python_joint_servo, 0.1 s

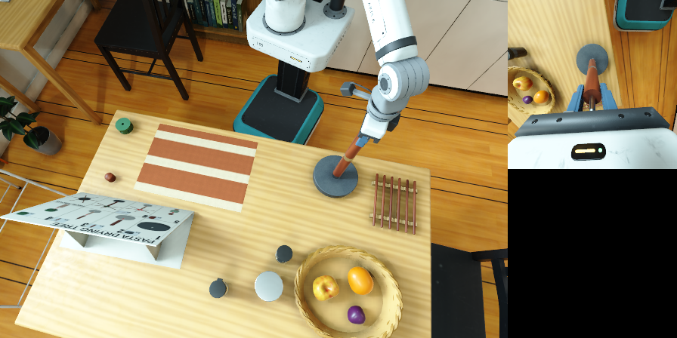R joints -46 34 81 0 66 130, 476 440 1059, 0 0 -100, -99 -11 0, 29. Torso joints 518. Base. Camera 924 383 1719, -32 -20 -93, -50 87 -2
arm.servo_j([-0.811, 0.586, 1.410, 0.004, 1.144, 2.273])
arm.gripper.move(0.029)
torso.move(0.518)
base.move(0.000, 0.000, 0.000)

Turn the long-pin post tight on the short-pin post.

arm.servo_j([-0.810, 0.586, 1.411, 0.003, 1.142, 2.734])
arm.gripper.move(0.000)
